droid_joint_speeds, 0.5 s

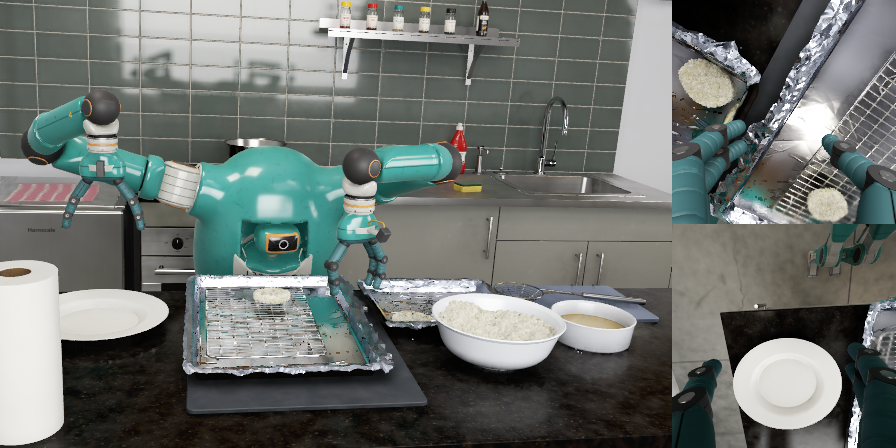R joints 120 108 -64 115 118 -109 -50, 371 -376 168, 1 0 -100, 0 100 0, 126, tips 0 -75 146, 12 74 147, -12 74 147. L joints 130 53 -87 79 -69 93 -8, 564 117 96, 0 0 -100, 47 -88 0, 78, tips 0 48 146, 12 -48 147, -12 -47 147. Torso joints 398. Camera 1933 -184 565, -95 18 -24, 17 98 5

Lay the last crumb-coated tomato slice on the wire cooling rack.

[0.00, 0.00, 0.00, 0.00, 0.00, 0.00, 0.00, 0.00, 0.000, 0.000, 0.000, 0.000, 0.000, 0.000, 0.000, 0.000, 0.000, -0.04, 0.40, -0.06, 0.24, -0.01, -0.03, -0.21, 0.38, 0.000, 0.000, 0.000, 0.000, 0.000, 0.000, 0.000, 0.000, 0.000, 0.001]
